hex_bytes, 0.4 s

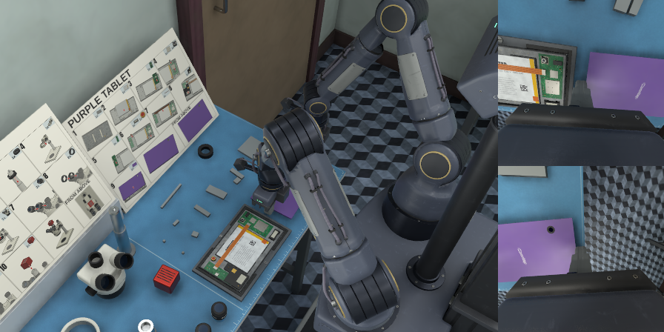R 195 1341 1052, 1 100 1, 51 -1 86, 0. L 78 1341 856, -1 100 -2, 51 2 86, 0. Base. Camera 2161, 1 80 60, 100 -2 0

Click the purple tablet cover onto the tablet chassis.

7FE74669C800800800FF880874969580A814813FF8800800800
